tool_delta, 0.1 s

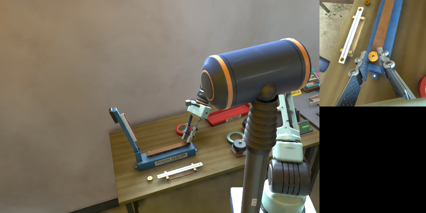R 29 860 943, -47 77 -43, -67 1 75, 21. Base. Camera 965, -8 57 82, 99 13 0

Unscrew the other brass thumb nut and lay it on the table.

R501501498508500490491 B500500500
